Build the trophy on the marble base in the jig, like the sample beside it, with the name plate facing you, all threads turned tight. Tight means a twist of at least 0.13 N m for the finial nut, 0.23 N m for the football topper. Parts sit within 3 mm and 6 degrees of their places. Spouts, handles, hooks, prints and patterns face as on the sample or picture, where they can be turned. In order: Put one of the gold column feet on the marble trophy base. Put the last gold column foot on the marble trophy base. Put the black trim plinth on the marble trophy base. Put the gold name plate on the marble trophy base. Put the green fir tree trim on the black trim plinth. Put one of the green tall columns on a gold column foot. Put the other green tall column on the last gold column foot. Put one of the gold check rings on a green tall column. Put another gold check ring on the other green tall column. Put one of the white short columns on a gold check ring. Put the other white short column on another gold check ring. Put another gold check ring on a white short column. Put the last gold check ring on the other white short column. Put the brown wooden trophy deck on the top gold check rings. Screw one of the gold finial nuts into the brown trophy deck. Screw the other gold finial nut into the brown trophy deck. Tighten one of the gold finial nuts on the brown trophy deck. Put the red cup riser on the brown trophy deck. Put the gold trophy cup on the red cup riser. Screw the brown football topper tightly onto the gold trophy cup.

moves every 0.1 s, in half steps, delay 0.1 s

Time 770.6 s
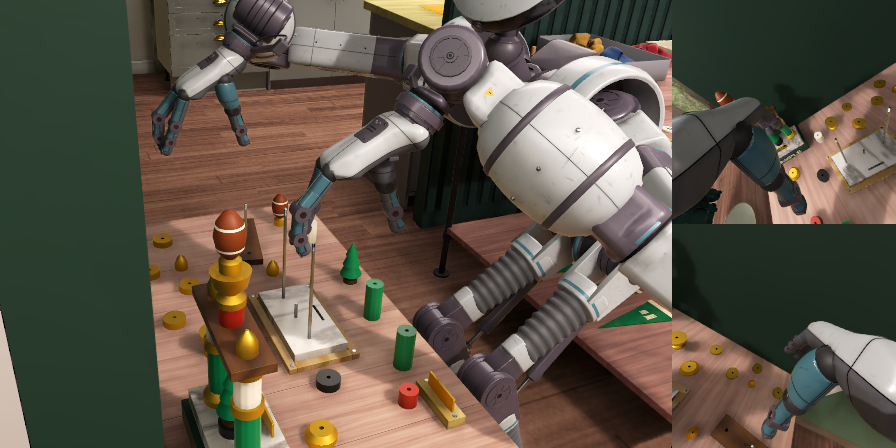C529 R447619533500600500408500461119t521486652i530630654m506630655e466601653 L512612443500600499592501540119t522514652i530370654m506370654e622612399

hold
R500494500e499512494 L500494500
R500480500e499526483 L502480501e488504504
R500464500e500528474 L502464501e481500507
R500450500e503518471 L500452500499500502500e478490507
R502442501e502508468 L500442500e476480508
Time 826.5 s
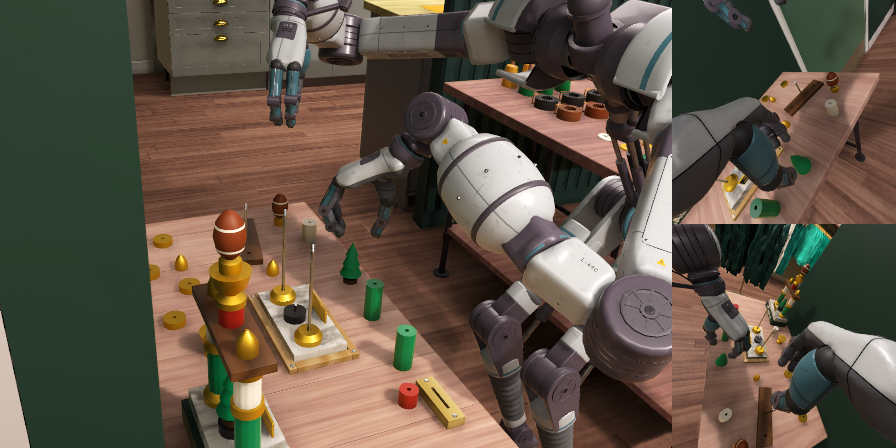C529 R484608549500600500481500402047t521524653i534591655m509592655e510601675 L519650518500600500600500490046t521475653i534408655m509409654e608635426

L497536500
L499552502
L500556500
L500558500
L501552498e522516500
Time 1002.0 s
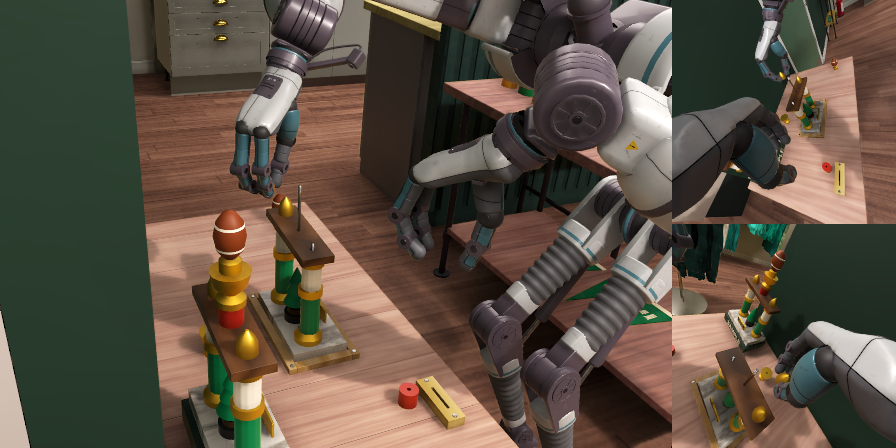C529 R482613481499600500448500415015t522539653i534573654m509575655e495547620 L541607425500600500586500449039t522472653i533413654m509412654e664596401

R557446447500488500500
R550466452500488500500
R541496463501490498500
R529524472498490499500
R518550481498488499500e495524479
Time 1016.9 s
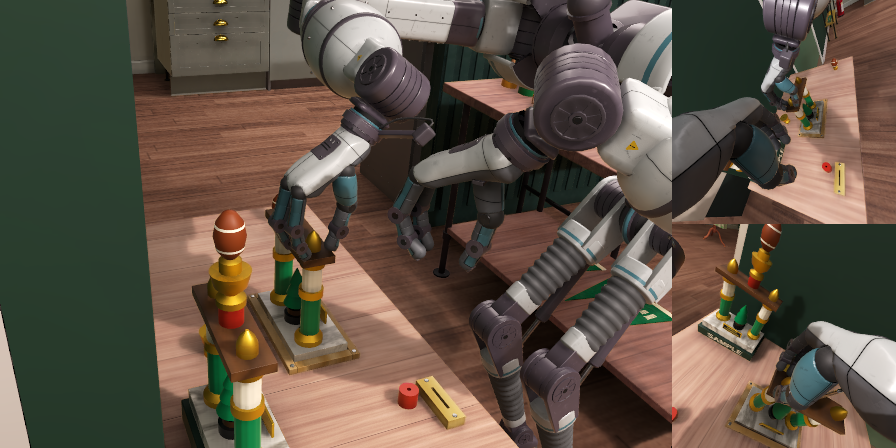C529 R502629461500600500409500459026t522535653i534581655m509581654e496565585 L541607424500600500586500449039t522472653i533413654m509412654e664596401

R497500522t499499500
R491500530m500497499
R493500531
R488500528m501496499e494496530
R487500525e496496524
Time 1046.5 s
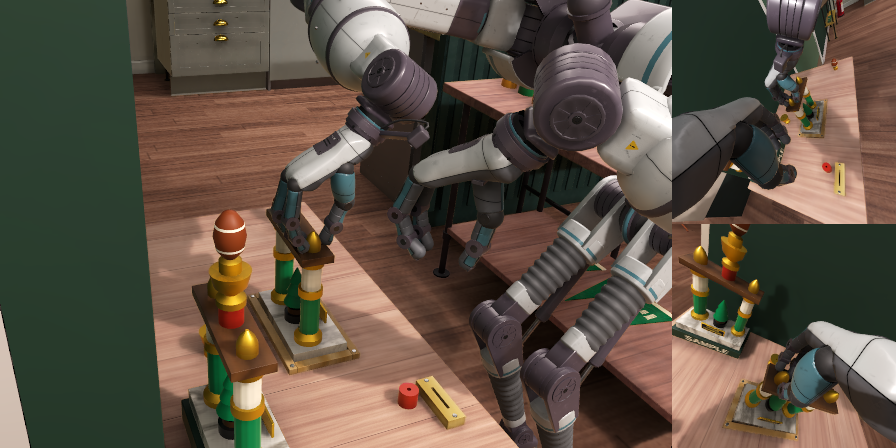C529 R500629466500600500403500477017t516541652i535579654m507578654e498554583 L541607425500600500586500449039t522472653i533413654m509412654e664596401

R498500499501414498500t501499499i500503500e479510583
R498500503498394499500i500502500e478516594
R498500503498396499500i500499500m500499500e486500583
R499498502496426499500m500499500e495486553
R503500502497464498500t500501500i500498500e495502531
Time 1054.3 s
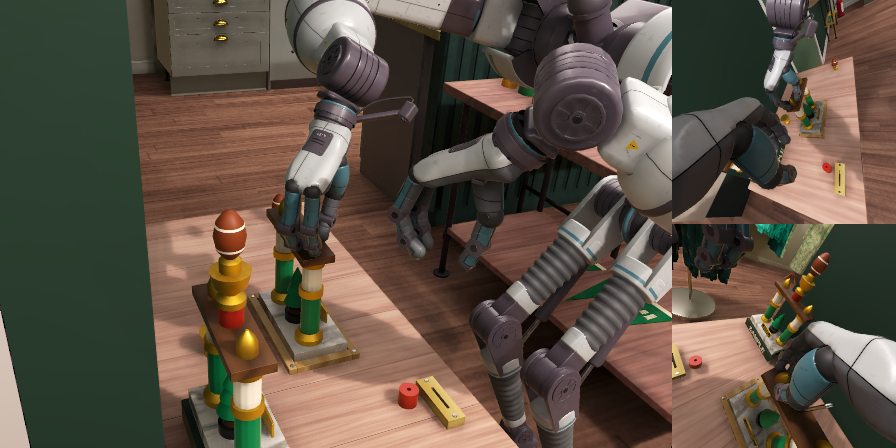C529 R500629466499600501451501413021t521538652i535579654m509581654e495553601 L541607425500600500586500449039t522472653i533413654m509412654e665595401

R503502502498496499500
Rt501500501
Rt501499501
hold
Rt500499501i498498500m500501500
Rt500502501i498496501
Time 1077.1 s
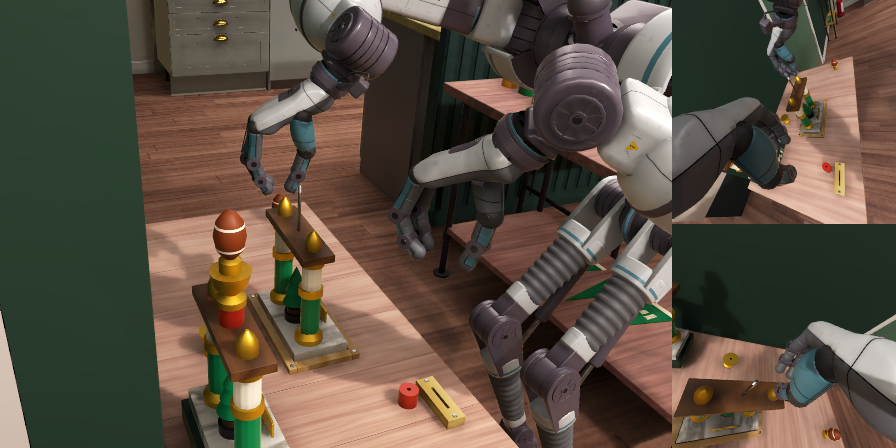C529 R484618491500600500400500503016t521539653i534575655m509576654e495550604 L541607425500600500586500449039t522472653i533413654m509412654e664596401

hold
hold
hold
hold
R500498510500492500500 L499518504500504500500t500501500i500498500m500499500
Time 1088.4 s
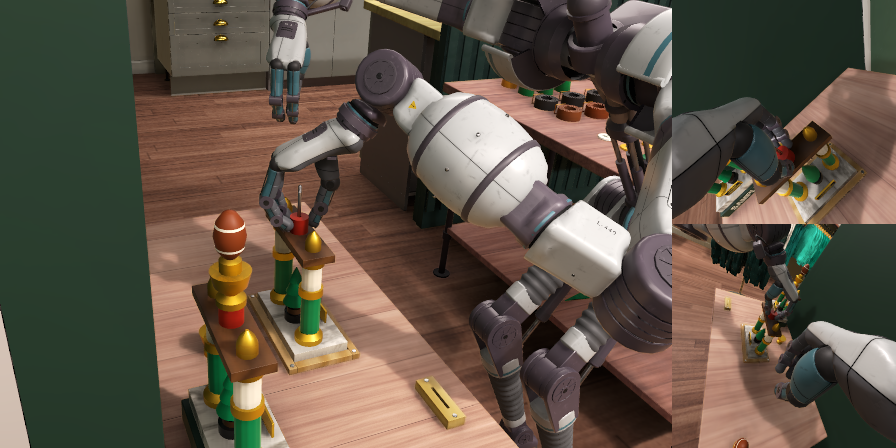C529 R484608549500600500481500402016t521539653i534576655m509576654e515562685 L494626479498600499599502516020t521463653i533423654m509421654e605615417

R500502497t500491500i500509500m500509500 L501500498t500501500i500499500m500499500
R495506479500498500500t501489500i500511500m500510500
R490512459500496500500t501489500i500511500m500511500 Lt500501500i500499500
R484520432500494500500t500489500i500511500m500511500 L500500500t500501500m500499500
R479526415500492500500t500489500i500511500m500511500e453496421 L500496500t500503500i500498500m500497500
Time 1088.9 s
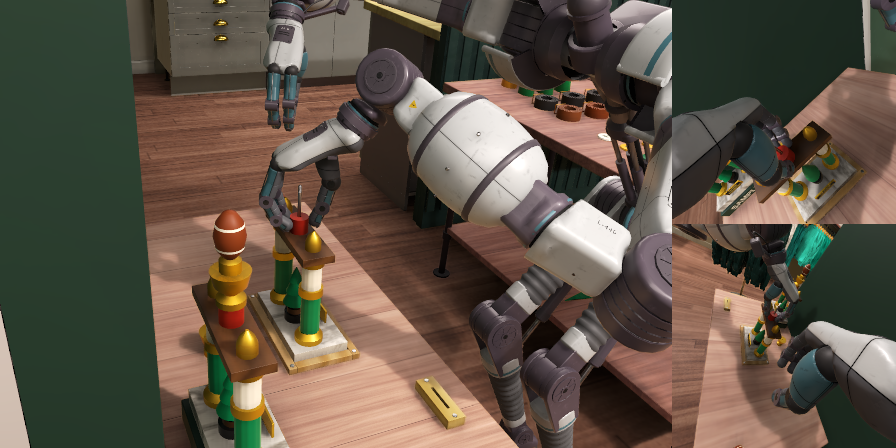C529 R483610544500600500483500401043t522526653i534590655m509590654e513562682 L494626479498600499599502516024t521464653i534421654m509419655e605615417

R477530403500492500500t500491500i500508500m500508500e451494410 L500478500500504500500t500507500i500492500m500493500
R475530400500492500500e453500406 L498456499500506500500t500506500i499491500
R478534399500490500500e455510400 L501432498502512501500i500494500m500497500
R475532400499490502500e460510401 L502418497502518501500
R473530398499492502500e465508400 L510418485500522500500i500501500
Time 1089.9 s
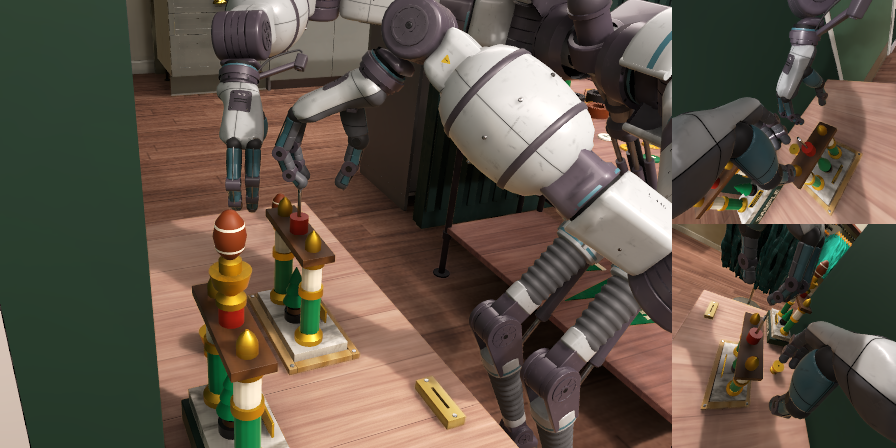C529 R470626493500600501499501400063t521516653i534599655m509600654e493566632 L503604468499600499599501490037t521471653i533413654m509413655e612604411

R475532400499490502500e494528393 L569506419503522500500
R477536403499490502500e500526395 L571506420501522498500
R478544416499492502500e503532405 L572506418501522498500
R482552429499492502500e506536414 L570502417501522498500
R486570446499492502500e509548435 L569508419501522498500
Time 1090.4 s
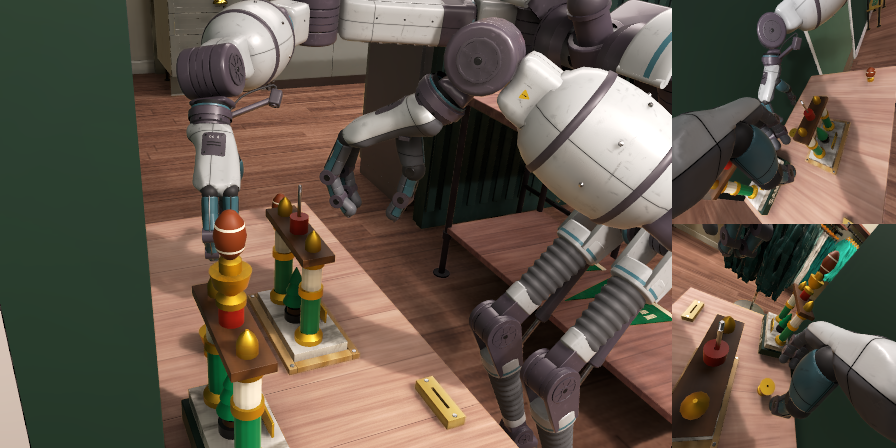C529 R464635469501600500507500400063t521516653i534599655m509600654e492573604 L521605447499600500595501470037t521471653i533413654m509413655e638603403

R489578460499492502500e510550448 L566504419501522498500
R492586477499492502500e509552467 L564506425501522498500
R495584489499492502500e508554479 L557504433501520498500
R500570497499494502500e505542489 L544504448498514499500
R500550500499496502500e503528495 L531500463498510499500
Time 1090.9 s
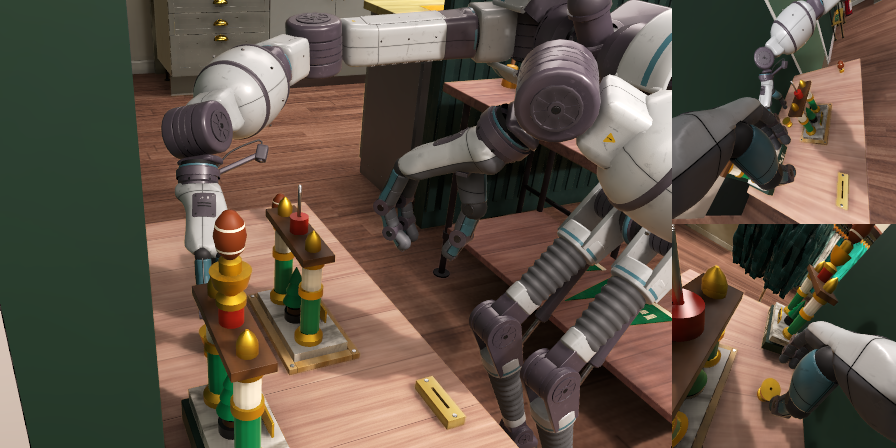C529 R462656461500600500515500401063t521516653i534599655m509600654e494586591 L538606428499600500588501452037t521471653i533413654m509413655e660599401

R499528502e501514498 L517502483
hold
hold
hold
hold
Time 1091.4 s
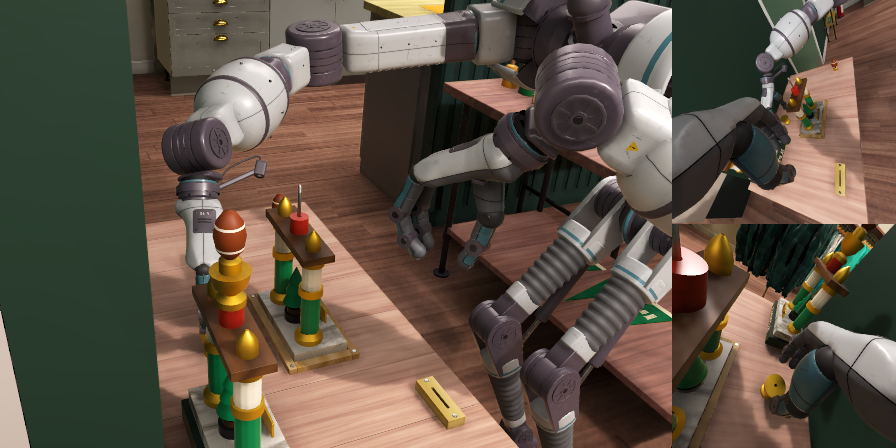C529 R462660461500600500516500401063t521516653i534599655m509600654e495590591 L541607425500600500586500449037t521471653i533413654m509413655e664597401

R496516502
R493530503
R494542501
R498540499
R500536500
R500524500
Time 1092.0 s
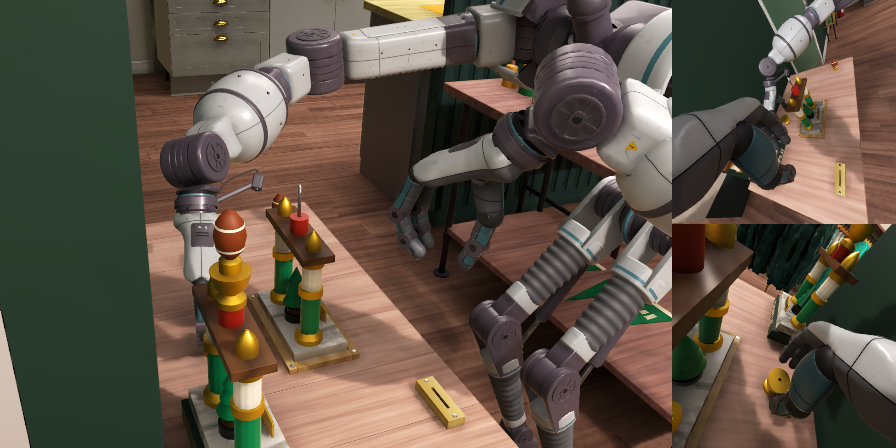C529 R461668462500600500516500401063t521516653i534599655m509600654e496595590 L541607425500600500586500449037t521471653i533413654m509413655e664597401

R500510500
hold
hold
Rt500503500i500498500m500499500
Rt500507500i500495500m500495500
hold
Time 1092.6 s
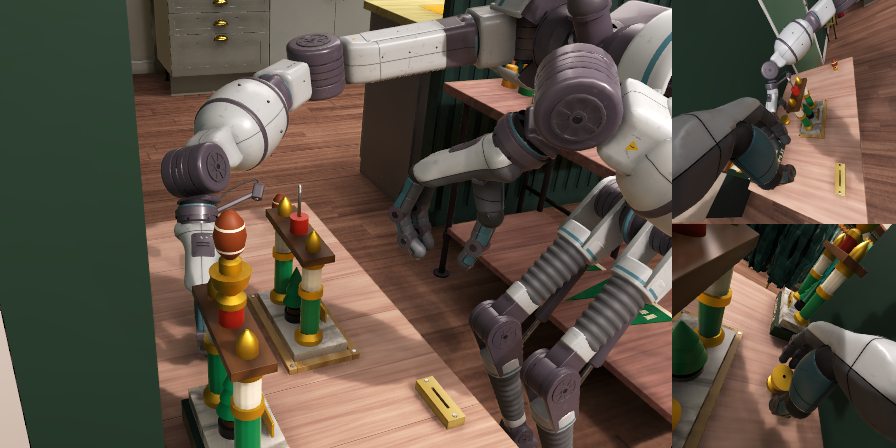C529 R461671462500600500516500401063t521516653i534599655m509600654e496597589 L541607425500600500586500449037t521471653i533413654m509413655e664597401

Ri500495500m500495500
Rt500503500i500495500m500496500
Rt500503500i500495500m500496500
R500502500t500503500i500495500m500496500
Rt500504500i500495500m500496500
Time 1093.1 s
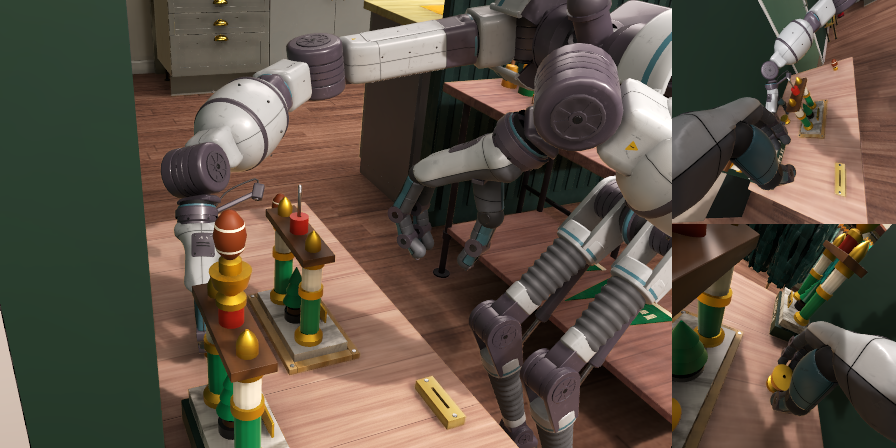C529 R461671462500600500516500401048t522524653i534591655m509592654e496597589 L541607425500600500586500449037t521471653i533413654m509413655e664597401

Rt500504500i500495500m500496500
Rt500504500i500495500m500496500
Rt500499500i500501500m500496500
Ri500501500m500496500
Rt500504500i500497500m501500500
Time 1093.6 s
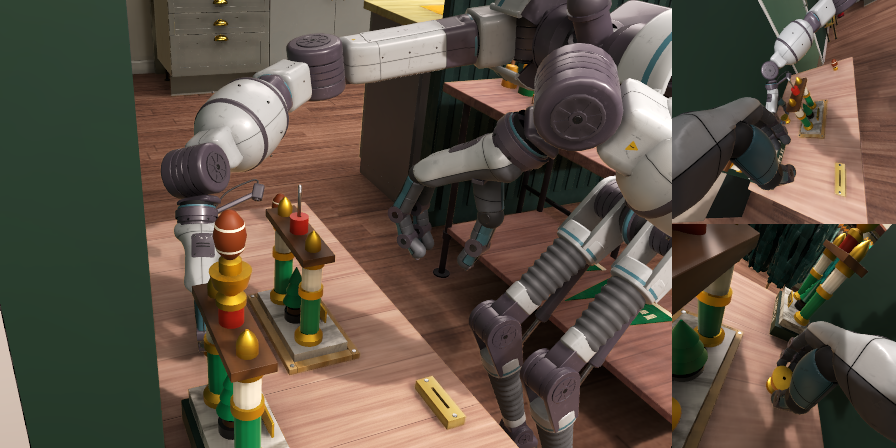C529 R461671462500600500516500401041t521526653i534587655m509586654e496597589 L541607425500600500586500449037t521471653i533413654m509413655e664597401

Rt500510498i499494499m500499499
R500496500
R500480500500502500500m499497499e496480502
R500458500500506500500t501508499e493464507
R500432500500510500500i500495499e491452516
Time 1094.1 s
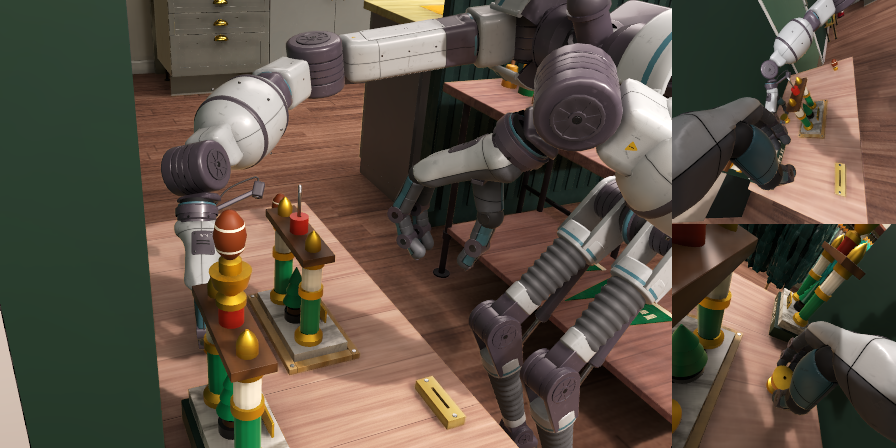C529 R461669462500600500515500401038t521528653i534586655m509587654e496596590 L541607425500600500586500449037t521471653i533413654m509413655e664597401

R503416502500514500500e489446519
R508406506500518500500t502509499e489434529
R517402507500520500500t502510499i499494499m500496499e490430532
R531404512500520497500t502511498e492424539
R541410519501520498500i499493499
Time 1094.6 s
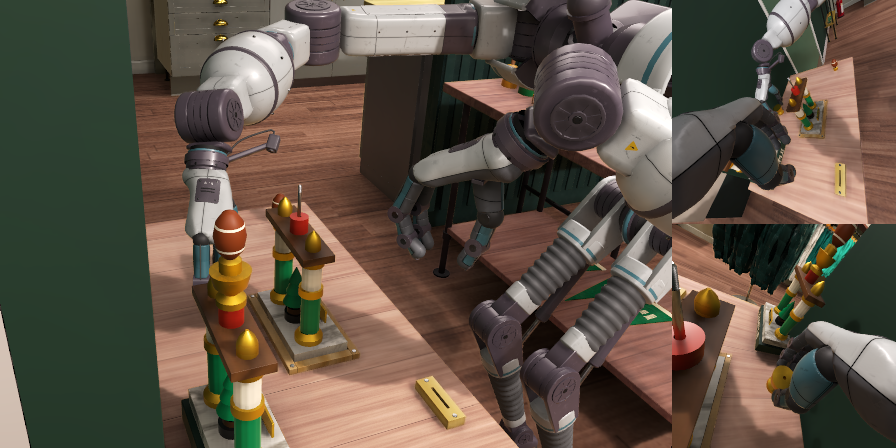C529 R464646463499600500500500400038t521528653i534586655m508586654e493580595 L541607425500600500586500449037t521471653i533413654m509413655e664597401

R548410522500520500500t501511498m500496499
R553412522500520500500
R556412522501518498500e505422535
R554412521501518498500e509418529
R554412521501520498500
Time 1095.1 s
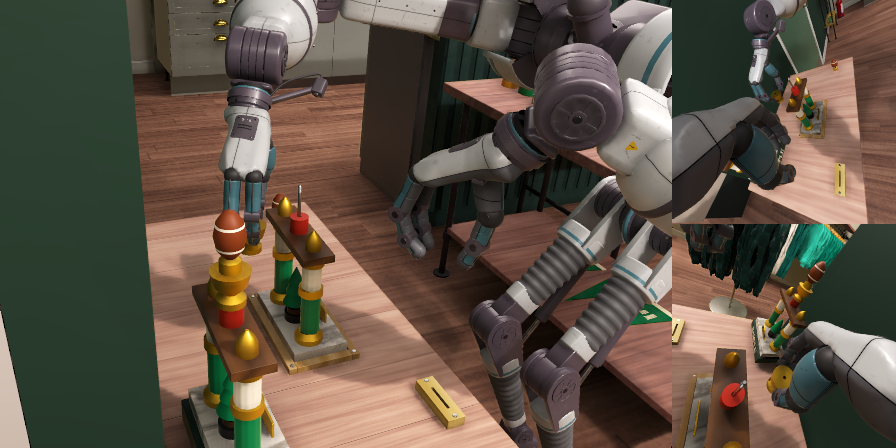C529 R477623468500600500483500401038t521528653i534586655m509586654e493561606 L541607425500600500586500449037t521471653i533413654m509413655e664597401

R554414521501520498500
R551418518500518500500 L500500500
R543428518500516500500e516438519
R534444514501512498500e514452512
R525460510501508498500
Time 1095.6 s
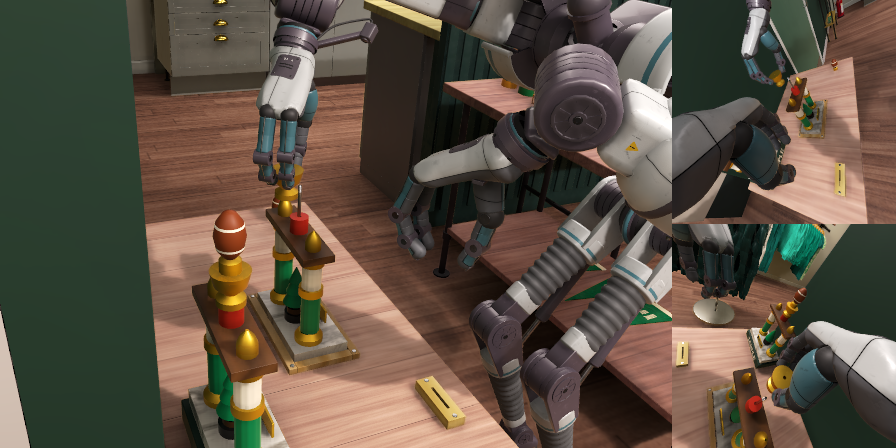C529 R489603473500600499467499406038t521528653i534586655m509586654e496543613 L541607425500600500586500449037t521471653i533413654m509413655e664597401

R514482505501504498500
hold
hold
hold
R500498500
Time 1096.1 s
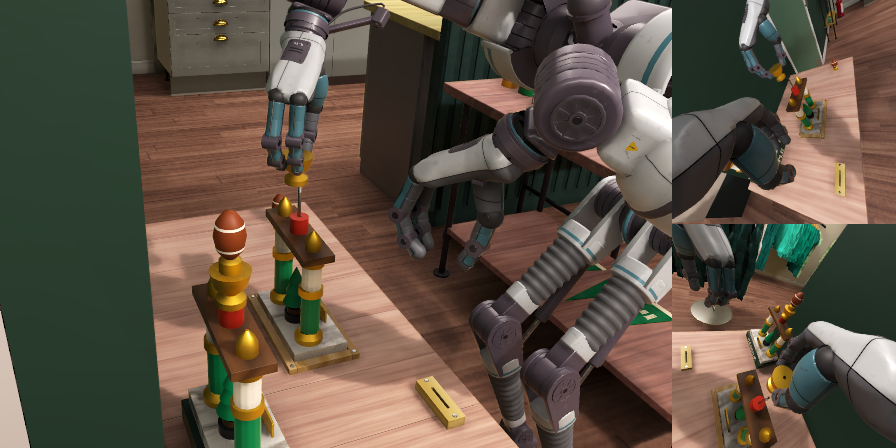C529 R491599474500600500465500407038t521528653i534586655m509586654e497539614 L541607425500600500586500449037t521471653i533413654m509413655e664597401

hold
hold
hold
R502508514
R505514528498500499500
R505516531497500498500
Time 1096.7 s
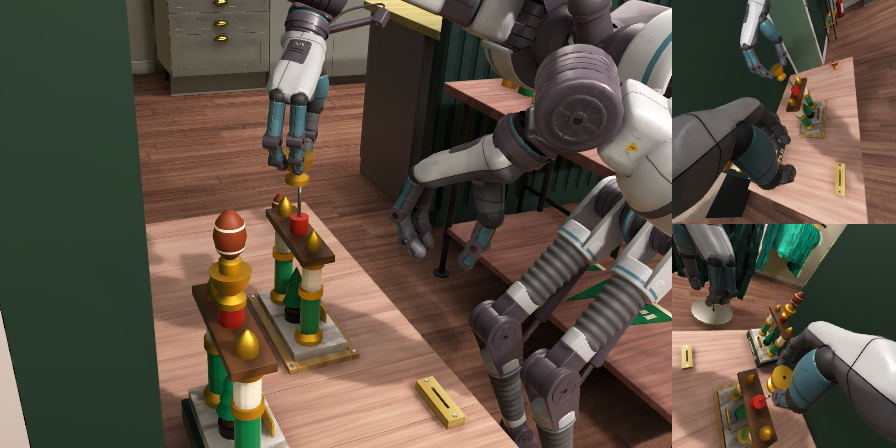C529 R492600475500600500465500406038t521528653i534586655m509586654e497539615 L541607425500600500586500449037t521471653i533413654m509413655e664597401

R502514521
R503516510498500499500
R502518501
hold
hold
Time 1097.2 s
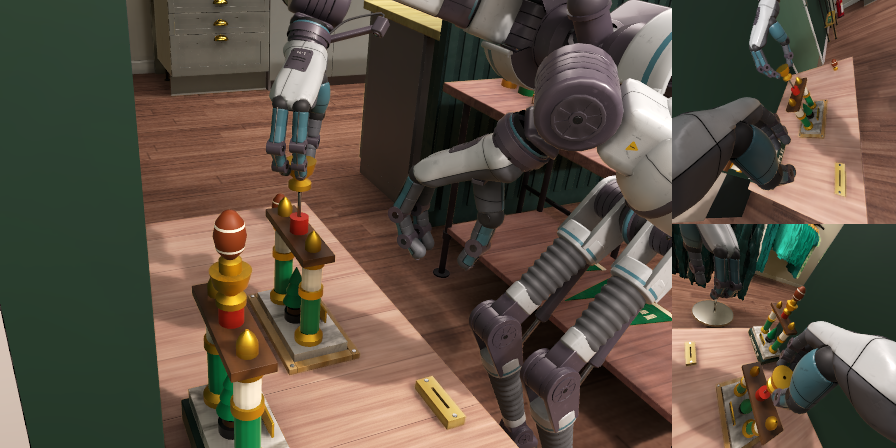C529 R493604479501600498464499407038t521528653i534586655m509586654e497542620 L541607425500600500586500449037t521471653i533413654m509413655e664597401

R499500502
hold
hold
hold
R500520500e500502497
R500542500e497510498
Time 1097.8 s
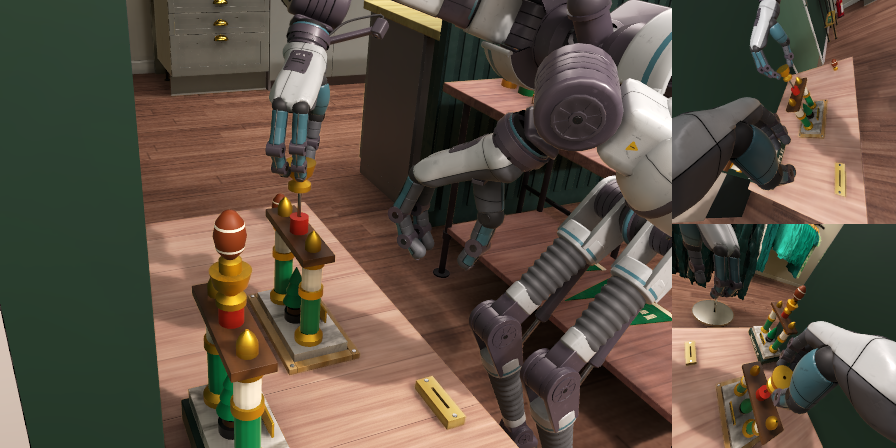C529 R493604479501600498464499407038t521528653i534586655m509586654e497543620 L541607425500600500586500449037t521471653i533413654m509413655e664597401

R500554500
R500548500
R500536500
R500526500
hold
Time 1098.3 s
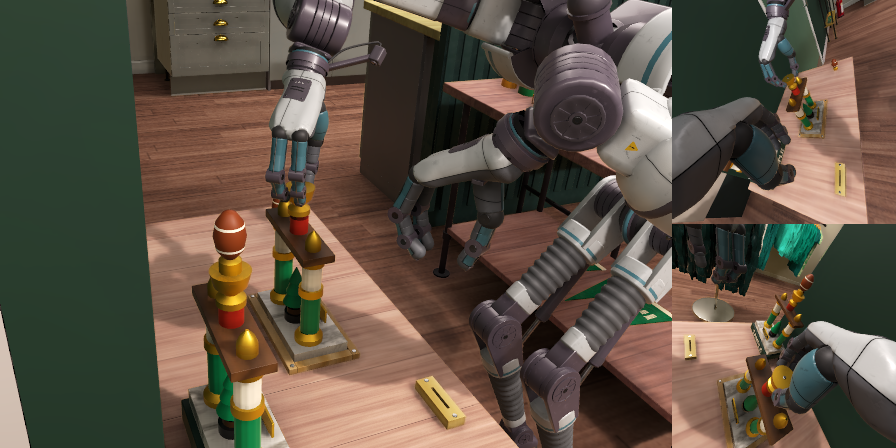C529 R493615479502600498465499407038t521528653i534586655m509586654e495547619 L541607425500600500586500449037t521471653i533413654m509413655e664597401

R500504500
Rt501511498i499491498m500494499
hold
hold
Rt500511498
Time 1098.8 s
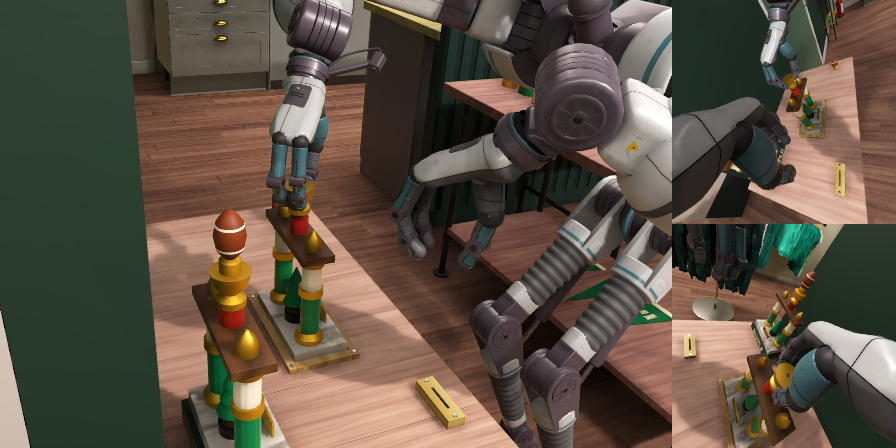C529 R493617479501600498465499407031t522531653i534582655m509583654e495548619 L541607425500600500586500449037t521471653i533413654m509413655e664597401

R500504500
R500508500
R500510500i499493498m500496499
Rt501507499i499495499m500497500
Rt501507499i499495499
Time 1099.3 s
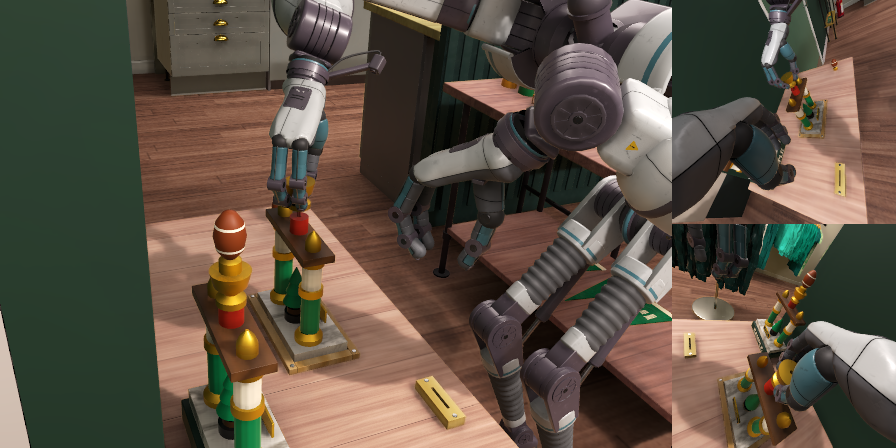C529 R493618479501600498464499407023t521536652i534579654m509580653e495549619 L541607425500600500586500449037t521471653i533413654m509413655e664597401

Rm500497499
Rt501509498i499494499m500497499
R498504499
R498510499
R500512500
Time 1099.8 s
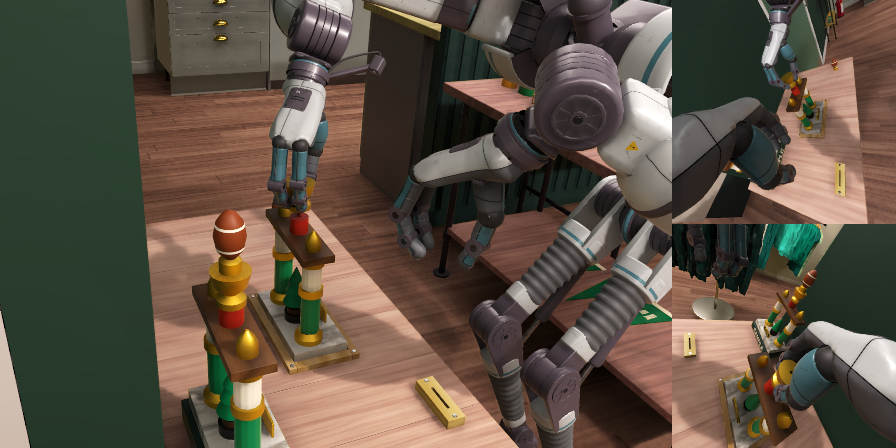C529 R493618479501600498465499407023t521536653i533578654m509579653e495549619 L541607425500600500586500449037t521471653i533413654m509413655e664597401

hold
hold
hold
R498506499e501494498
R498510499
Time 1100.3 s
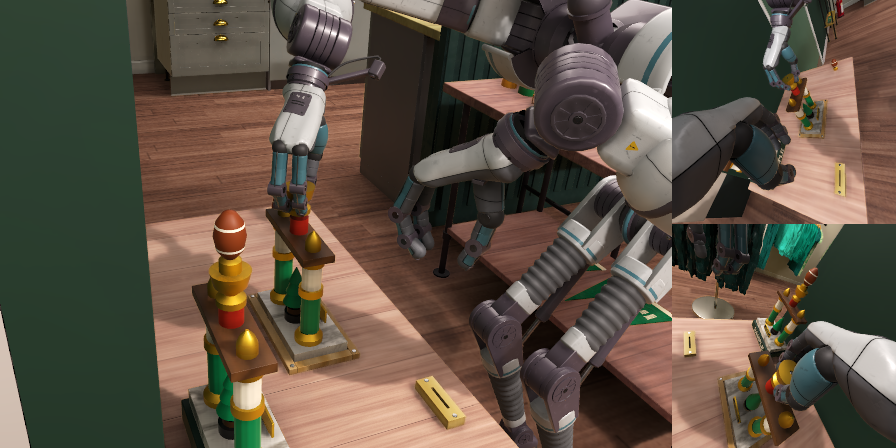C529 R493620479501600498465499407023t521536653i533578654m509579654e495550619 L541607425500600500586500449037t521471653i533413654m509413655e664597401

R498508499
hold
hold
hold
R500506500
R500510500
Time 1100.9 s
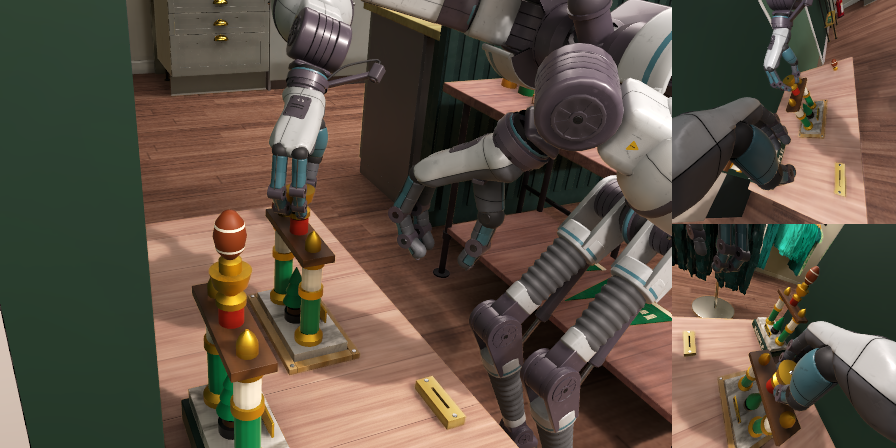C529 R493621479501600498465499406023t521536653i533578654m509579653e495549619 L541607425500600500586500449037t521471653i533413654m509413655e664597401

hold
R498504499t500509498m500496498
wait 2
R498502499t500504499i500498499m500498499
Rt501500500i500501500m500500501
R500500500m500501500
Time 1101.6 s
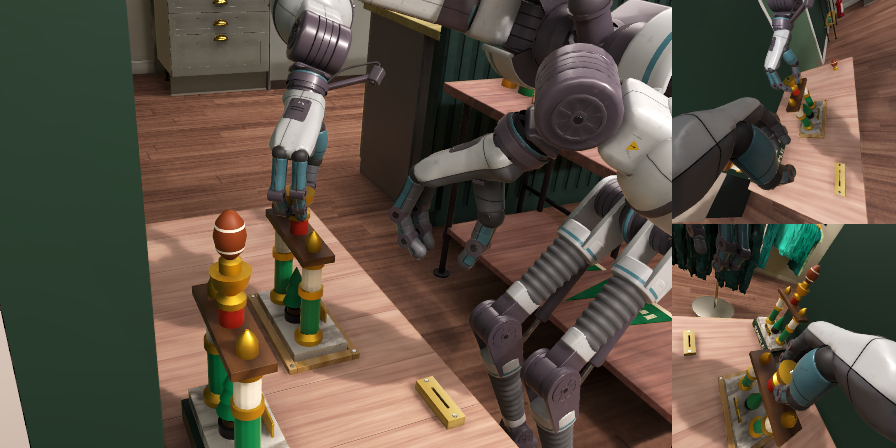C529 R493622479501600498465498407023t521535652i533578654m509579653e495550619 L541607425500600500586500449037t521471653i533413654m509413655e664597401

Rt500499500i500501500
Ri500501500m500502500
Rt500499500i500501500m500502500
Rt500495500i500506500m500506500
Rt500490500i500513500m500509500
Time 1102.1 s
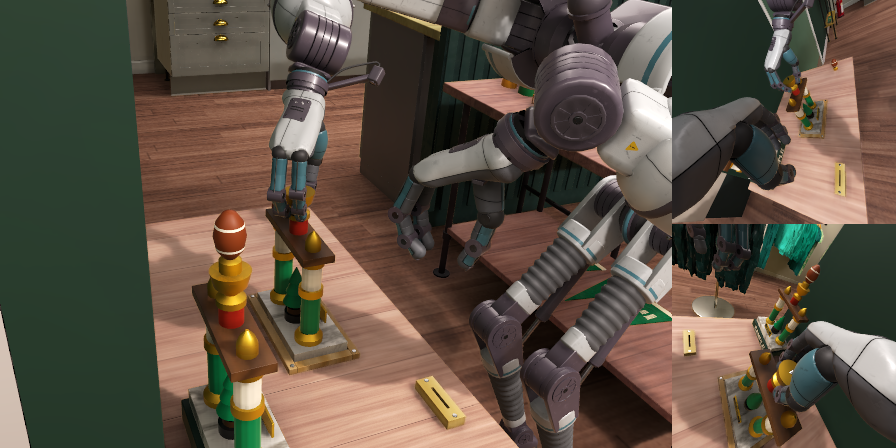C529 R493622479501600498465499407026t521533653i533580654m509581653e495550619 L541607425500600500586500449037t521471653i533413654m509413655e664597401

Rt500488500i500514500m500512501
Rt500490500i500511500m500511501
R500498500
R500494500
R500476500500502500500
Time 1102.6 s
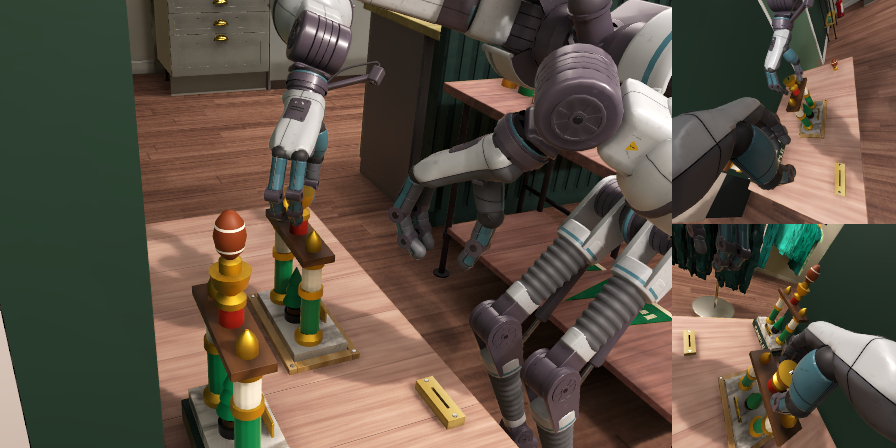C529 R493622479501600498465499407055t521520653i533596654m509595654e495550619 L541607425500600500586500449037t521471653i533413654m509413655e664597401

R499454502500504500500
R499430502500508500500e510460502
R499418504500510500500e514452505
R500428517502512501500
R496456537502512501500
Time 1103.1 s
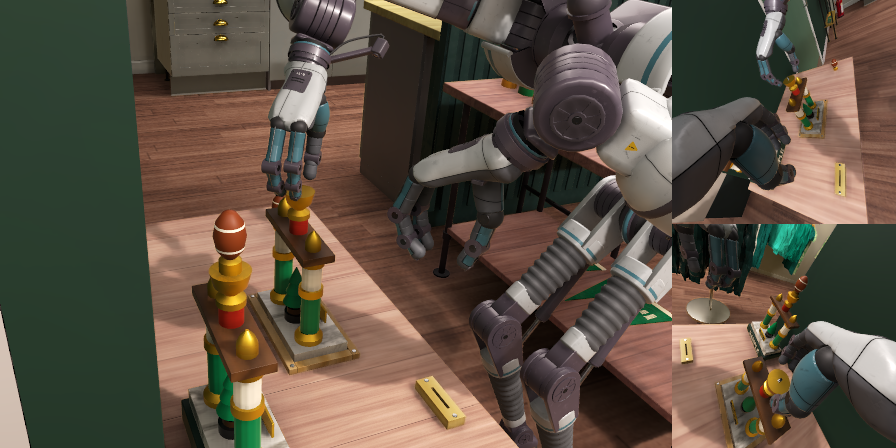C529 R493609480501600498460499408057t521519653i533596654m509596654e496543620 L541607425500600500586500449037t521471653i533413654m509413655e664597401

R490494559500512500500
R487528578500512500500e506506572
R486550593500512500500
R488554594502512501500
R490556595503512500500e510526583
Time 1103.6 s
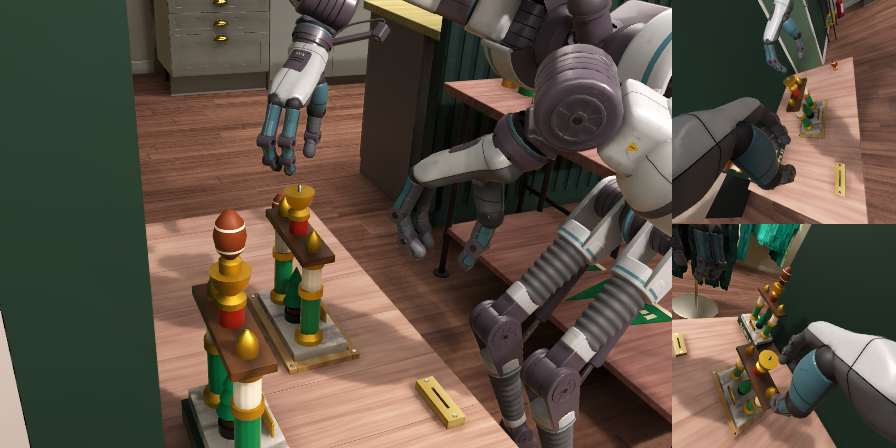C529 R490608495500600498450498413057t521519653i533596654m509596654e498542635 L541607425500600500586500449037t521471653i533413654m509413655e664597401

R488556594503512500500e514528585
R487556596501514498500e517534587
R487558596501514498500e520538587
R487556596502512501500e525532583
R487556596502512501500e529532581
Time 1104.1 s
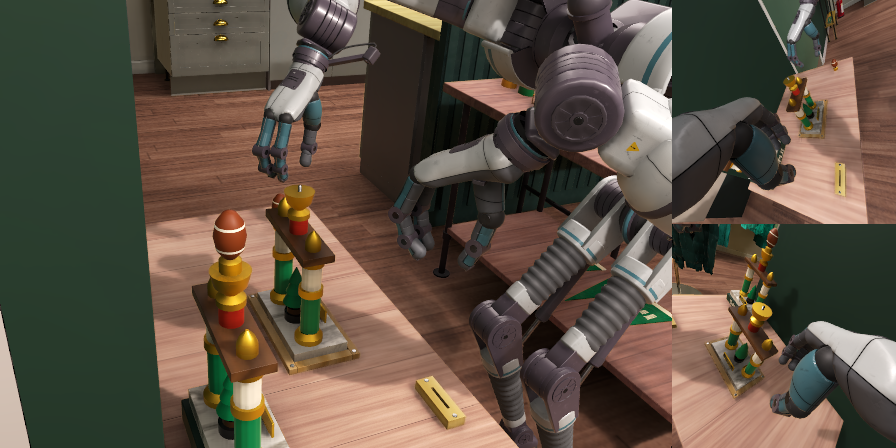C529 R487623520501600498440499420057t521519653i533596654m509596654e502550657 L541607425500600500586500449037t521471653i533413654m509413655e664597401

R487556596503512500500e531536581
R487556596503512500500e534540580
R487556596502512501500e540536579
R487556596500514500500
R488558594501514498500
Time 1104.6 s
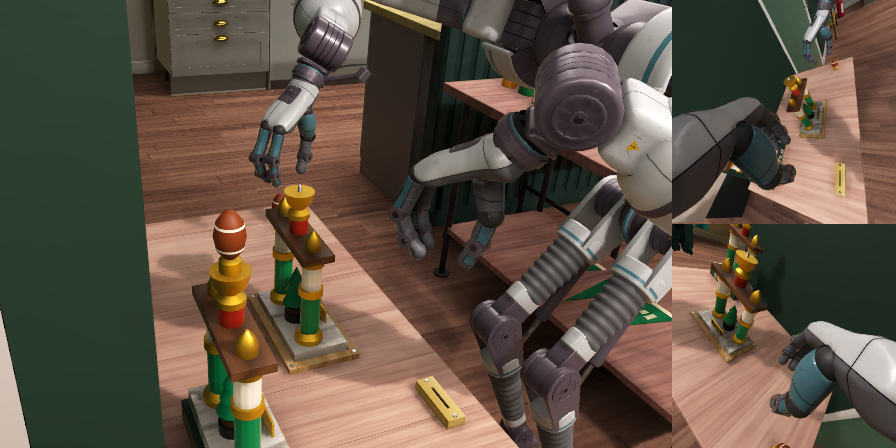C529 R484637545500600499432499427057t521519653i533596654m509596654e511560678 L541606425500600500586500449037t521471653i533413654m509413655e664597401

R486554593501512498500
R489552590502512501500e550530564
R489546582502512501500
R492536563502508501500
R493528544500506500500
